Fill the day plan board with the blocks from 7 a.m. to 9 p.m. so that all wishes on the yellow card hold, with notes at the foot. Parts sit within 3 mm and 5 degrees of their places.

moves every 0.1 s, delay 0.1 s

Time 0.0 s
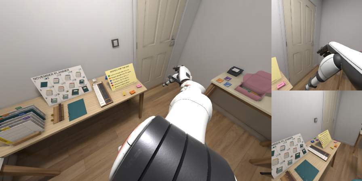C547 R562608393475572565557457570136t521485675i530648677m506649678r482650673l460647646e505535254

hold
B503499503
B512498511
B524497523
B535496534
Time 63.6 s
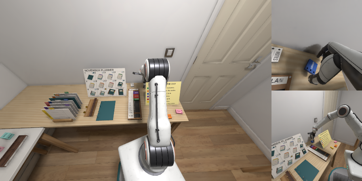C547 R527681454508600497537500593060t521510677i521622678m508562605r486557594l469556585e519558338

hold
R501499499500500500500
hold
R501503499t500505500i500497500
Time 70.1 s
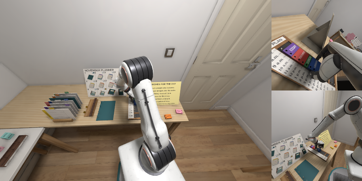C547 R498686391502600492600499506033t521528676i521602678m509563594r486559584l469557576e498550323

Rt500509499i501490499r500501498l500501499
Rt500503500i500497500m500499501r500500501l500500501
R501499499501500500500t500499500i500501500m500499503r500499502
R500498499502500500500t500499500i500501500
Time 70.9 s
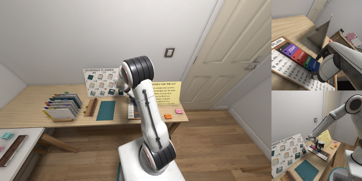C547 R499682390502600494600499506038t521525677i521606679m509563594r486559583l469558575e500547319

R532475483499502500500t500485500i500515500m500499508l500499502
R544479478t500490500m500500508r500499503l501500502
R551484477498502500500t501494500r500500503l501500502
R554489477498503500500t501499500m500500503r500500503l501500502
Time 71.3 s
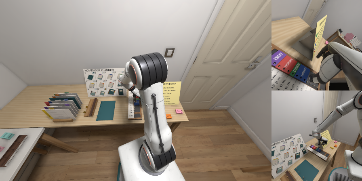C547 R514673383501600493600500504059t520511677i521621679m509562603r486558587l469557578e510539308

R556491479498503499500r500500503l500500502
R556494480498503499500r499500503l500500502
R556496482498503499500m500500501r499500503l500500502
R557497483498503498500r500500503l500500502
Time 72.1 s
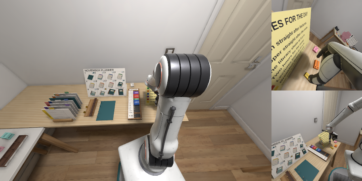C547 R563669368498599488600501496060t521511677i521622679m509562606r486557593l470556583e525534297

R557504492498503498500
R556506495498503498500
R554510498498503498500
R545515502498503498500
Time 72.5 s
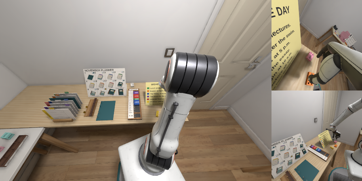C547 R587671365497599485600501491060t521511677i521622679m509562606r486557594l469555584e532536303

R535518505499503498500
R520520506
R509519504500501498500
R503512502
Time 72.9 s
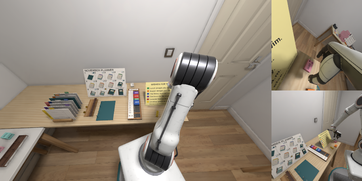C547 R599679367497598483599501488060t521511677i521622679m509562606r486557594l469555584e539541312

hold
hold
R499499500
hold
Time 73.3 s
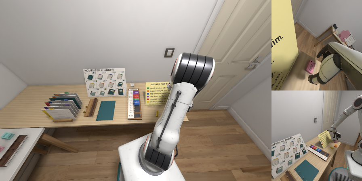C547 R600681367498599483599500488060t521511677i521622679m509562606r486557594l469555584e539542313

hold
R499500500
R498500500
hold
hold
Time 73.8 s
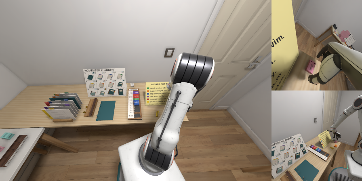C547 R600681368498599483599500488060t521511677i521622679m509562606r486557594l469555584e539542313

hold
R500505500t500505500i500497500
R500510500t500511500i500491500
R499512500499499500500t500512500i500491500
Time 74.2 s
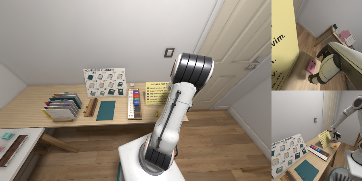C547 R600684368498599483599500488053t522515677i521618679m509562606r486557594l469555584e540543315

R499511500t500511500i501490500
R499509500t500510500i501489500
R500507500t500502499i501495499l501500500
R500504500t501515498i502482497m500500497r500501497l501501498
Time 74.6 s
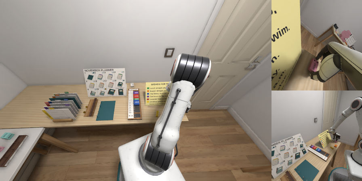C547 R600688368498598482599500489035t522528677i522606678m509562606r486557594l469555584e541545318

R500502499t500501500i500497500m499500500r500501500l501500500
R499501499t500502500i500497500
Rt501515497i501486497m500500498r500500498l500500499
Rt502526494i502474493m501500495r500500496l500500496
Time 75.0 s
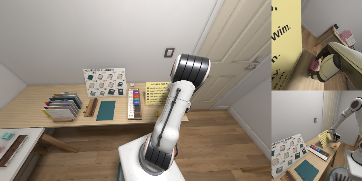C547 R600689368498598482599500489032t521529676i522603678m508562605r486558593l470556584e541545318

Rt502524495i502477494r500500496l501501496
Ri502477495m500500495r500500496l501501496
Rt501521496i502480496m500500496r500500496l501501497
R500498500t501518497i502482497m500500496r500501496l500501497
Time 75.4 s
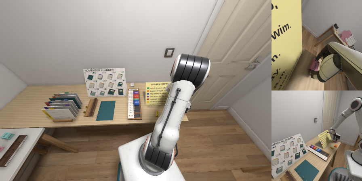C547 R600689368498598482599500489031t521530676i521602677m509562598r486557587l470557578e541545318

R499488500502500499500t501516497i502484497m500500496r500501496l500501497
R497478501504498498500t501514498i502486498m500500496r500501496l500501497
R493470503505491499500t501512498i502488498m500500496r499501496l500501497
R490468506504482499500t501510499i501490499m500501496r499501496l500501497
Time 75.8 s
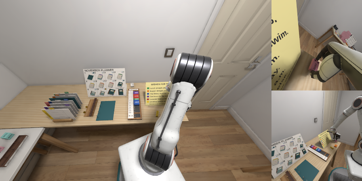C547 R598681369501599487600499494031t521530676i522602678m509562593r486559583l470558574e537540311

R486469508504473499500t501508499i501491499
R483474509503468500500t501507499i501493499m500502498r500502498
R482478508501466499500t500505499i500494499
R481481508501465498500t500504499i500496499m500500501r500501500l500500501
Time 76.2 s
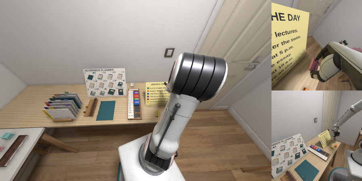C547 R592669373508599492592496539032t522529676i522602678m509564589r486560580l469559572e530534293

R478484508501464498500t500503500i500497500m500499503r500500502l501499502
R476485508500464498500t500503500i501498500m500499504r500499504l501499503
R476487507500465497500t500505499i501496499
R476488506500465496500t500504499
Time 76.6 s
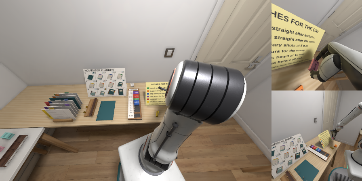C547 R583663377516599498559492580032t521529676i522602678m509563593r486559583l469558575e525531280

R474490506499465495500i500495499m500500501l501500501
R473491506499465495500t500507499i500493499m500500501
R472493505499465495500t501512499i501489499
R472493505499465495500t501516498i502485498m500500498r500501498l500500498
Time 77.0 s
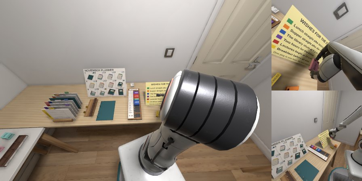C547 R571658380525597506510491599032t521529676i521603678m509563594r486559584l470558576e521531273

R471494505499465495500t501515498m500501496r499501497l500501497
R471496504499465495500t500512498i501488497r499501497
R470497503499465495500t500509499i501490498m500501497r499501497l500501498
R469498503499465496500t500507499i500493499m500500499r500501499
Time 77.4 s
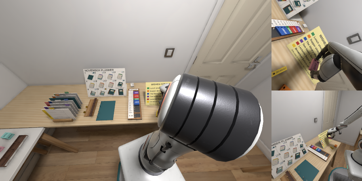C547 R559656382529594519457495590033t521529677i521603678m509564590r485560581l469559573e520531271

R467498503498465496500t500506499m500499501r500500501l501500501
R466500502498465496500m500499503l501499502
R464501502499464497500t500506499i501494499m500499503r500499502l501499503
R463503501498466498500t500505499m500500503r500499503
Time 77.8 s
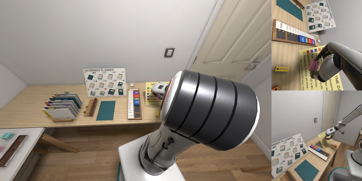C547 R543656383523592531417502556033t521528677i521603678m509563592r486560582l469558575e522531275

R458505501498469499500i501495499m500500503r500499503l501499503
R452508500497472501500t500506499i501494499m500500503
R447512498496477502500t501510499i501491499m500500501r500500499l501500500
R445517496495482503500t501513498i501488498m500500497r500501497l500501498
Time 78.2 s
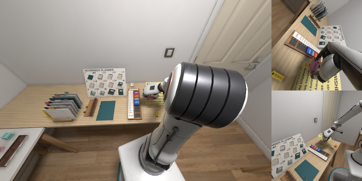C547 R522659383512593534402506518033t521528676i522603678m509563596r486559585l470557577e525532283

R448523493494485503500m500500496r500501496l500501497
R453527492493487504500t500512498m500500496l500501497
R463530492492490504500t500510499i501490499m500501497r500501497
R474530493492493503500t500509499
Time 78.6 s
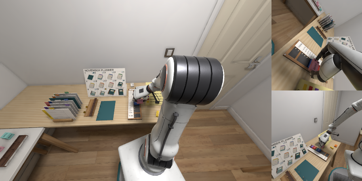C547 R502671379504597525400504498033t521529676i521603678m509563591r486560581l469559573e525534295

R485527495493496503500i501491499
R493522498495499502500t501507499i501493499
R499512500t501506499i501494499m500499502r500500502l501500501
R500504500499500501500t500505500i500495499m500499504r500499503l501499503
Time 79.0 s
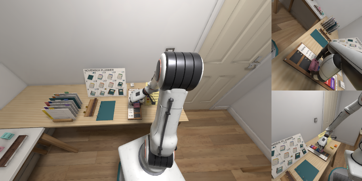C547 R497680377501598518400502494034t521528677i522603679m509563590r486561580l469559573e525537306

Rt500504500i500496499m500499506r500498505l501498504
Rm500499506r500498505l501498504
Rt500504499m500499505r500499504l501499504
Ri501497499m500500504r500499504l501499503
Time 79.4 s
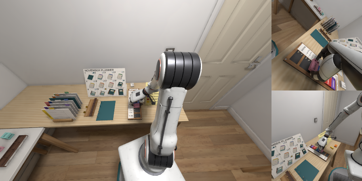C547 R497680377501598517400502494033t521528677i521603678m509562598r486558586l470557578e525537307

R501499499m500500503l500500503
Rt501507499i501494499m500500501l500500501
Rt501511499i501489499m500500498r500501498l500501499
Rt501517497i501484497m500500496r500501496l501501497
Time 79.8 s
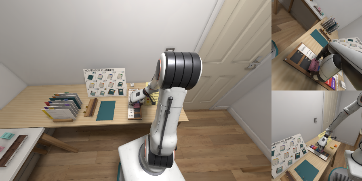C547 R498680377501598517400502494033t521528677i522603678m509562599r486558589l469556580e525537306

Rt501519496i502481496m500500496l501501497
Rt501516497i502484497m500500496r499501496l501501497
R501501500501500501500t501512498i502487498m500500496r499501496l500501497
R502503500502501502500t501511498i501489498m500500496l500501497
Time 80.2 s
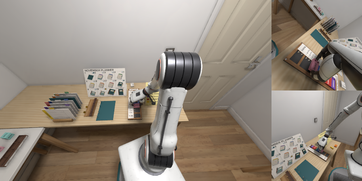C547 R498680377500598518400501494032t521529676i522603678m509562594r486559584l470558576e525537307

R502504499502501502500t501510499i501490499m500501496r500501496l500501497
R501504499t501509499l500501497
R500504500500500501500i501491499m500502498r500502498
R500504501t500508499
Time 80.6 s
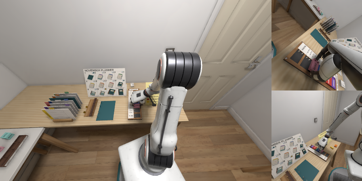C547 R498682378498598519400499495033t521528677i522603678m509563590r486560580l469559572e526538308

R500503501t500507499i500494499m500500501r500500501l501499501
R500503500t500505499i500495499m500499503r500499503l501499503
R500504500i500496499m500499505r500498504l501498504
R500505500t500505500m500499505r500499505l501499504
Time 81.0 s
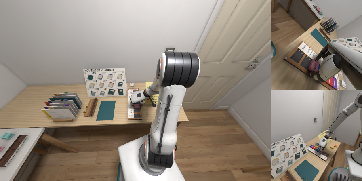C547 R498684378498598519400499495034t521527677i521602678m509563592r486560583l469558575e526539310

R500505500t501509499i501494499m500499504l501499503
R500504500t501513498i501491499m500500501r499500500l501500500
Rt501516498i501490499m500501497r500501497l500501497
Rt500514498m500500496r500501496
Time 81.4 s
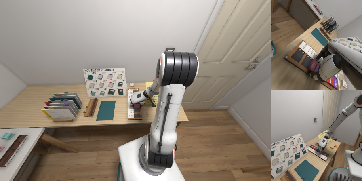C547 R498685378498598519400499495034t521527677i521602678m509563595r486559584l470558576e526539311

Rm500500496r500501496l500501497
Rt500512499i501492499m500501497r499501497l500501498
Rt500510499i501494499
R500498500t501508499i501495499m500501500r500501500l501500500
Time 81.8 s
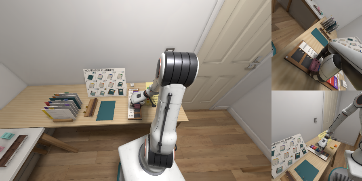C547 R498685378498598519400499495035t521527677i521602678m509564590r485560580l469559573e526539311

R500492500t500507499i500496500m500499502r500499502l501499502
R499488499i500496499m500499504r500499504l501499503
R500488499t500507499i501494499m500499504l501499503
R500491500i501494499
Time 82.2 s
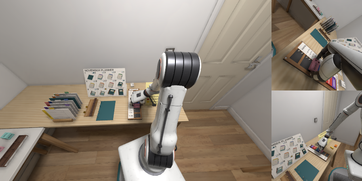C547 R498681378498598519400499495034t521527677i521603678m509563594r486560584l469558576e526538308

Rt500508499i501493499
R500499499t501511499i501491499m500500499r500500499l500500499
Rt501511498i501490498m500501497r500501497l500501498
Rm500501496r500501496l500501497
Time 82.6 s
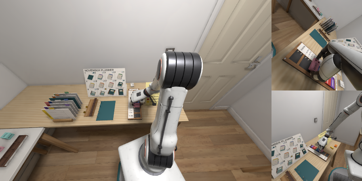C547 R498680378498598519400499495033t521528677i521604678m509563594r486560583l469558575e526537307

R500497500t501508499i501491499
R500492500t501509499i501491499m500500498
R500487499t501512498i501488498
R501484499m500500499r500501499l501501499
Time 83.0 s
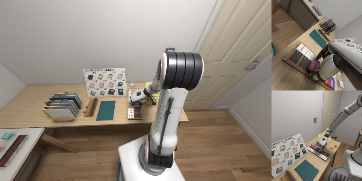C547 R498677378498598519400499495034t521528677i521603678m509563590r486560581l469559573e525536304

R501487500t500510498i501490498
R500493500t500509499m500501499
Ri501491499
Rt501511499i501489499
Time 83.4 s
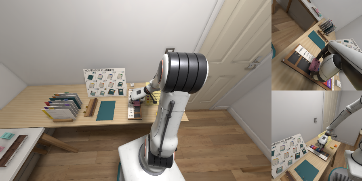C547 R498674378498598519400499495035t521528677i521603678m509564589r486561580l469560572e525536302

Rt501512498
R497500498500497500500t500510498i501490498
R490500495500492499500t500508499i501492499
R481499491501486499500t500506499i501493499m500499502r500499501l500499501
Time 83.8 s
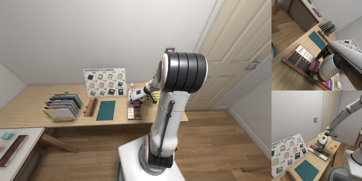C547 R496674377497598519401499489034t521528677i521603678m509564589r486561580l469560572e525536303

R474499487501481499500i501494499m500498504r500499503l501499503
R468500484501477499500t501506499m500498505r500499504l501498503
R462501483501473500500m500499504r500499503l501499503
R461502482501471500500t501508499i501493499
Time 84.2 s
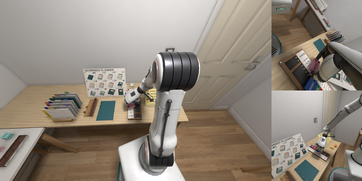C547 R482674371493598520410502457034t521528677i522603678m509562594r486560584l469558576e520537305

R462505482500472500500t501511499i501490499m500501499r499500499l500501500
R466509485500474500500t501512498i501489498m500501497r499501497l500501498
R473513488498477500500m500501496l500501497
R481516492497483501500t501509499i501490498m500501496r500501497
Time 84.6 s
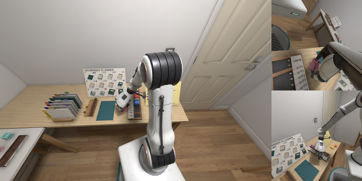C547 R467678364488598516434504425033t521529676i521603678m509563592r485560582l469559574e512540312

R490517496496491501500i501491499
R497513498497497500500m500500499
Rt500509499
Rt500508499
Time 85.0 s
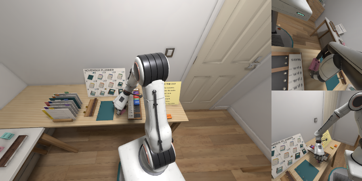C547 R464684362487599510440501420034t521528677i522604679m509564590r486560580l469559573e509544318

Rt500507499i500493499m500499502r500500501l501500501
Rt500506499i500494499m500499503r500499502l501499502
R500502500t500504499i500495499m500499505r500499504l501499503
R500507500m500499505r500499504l501499504
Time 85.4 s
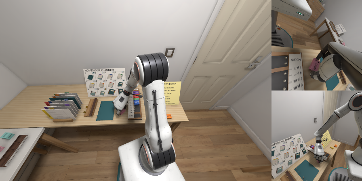C547 R464684363486598511440500420034t521528677i521604678m509563593r486559583l469558575e509544319

R500509500m500499505r500499504l501499504
R501508500t500509499i501492499m500500502l501499502
R501506500501499501500t501512498i502489498m500501498r500500498l500500498
R500504500t501513498i502488498m500500496r500501496
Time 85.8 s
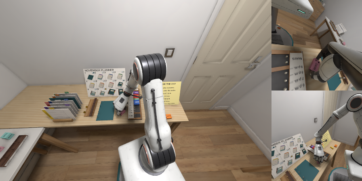C547 R464688363486598511441500420033t521528676i521603678m509562597r486559586l470557578e508546321

Rm500500496l501501497
R500500499t501512499m500500496r500501496l501501497
hold
R501499499m500501497r499501497l500501498
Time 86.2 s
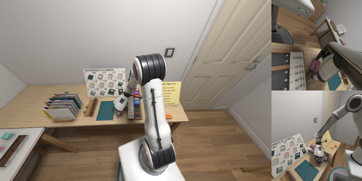C547 R464689363486598511441501419033t521528677i522603678m509562591r486560581l470558574e508546321

hold
R501500499499500500500t500505499i500495499m500501500r500501500
R501500500499500499500t500500499i500499500m500499501r501500501l500499501
R500499500499500498500t500499500i500501500
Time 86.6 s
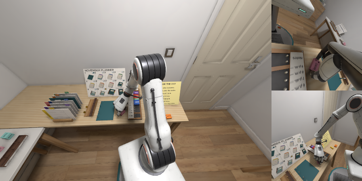C547 R464689363486598511441500419035t520528677i521604678m509563590r486560580l469559573e508546322

Rt500498500i500501500m500499501
R500493499t500498500i500502500l501500500
R501483499503500502500t500498500i500503500
R503478498507500507500t501493500i500508500m500499505r499499503l501498503
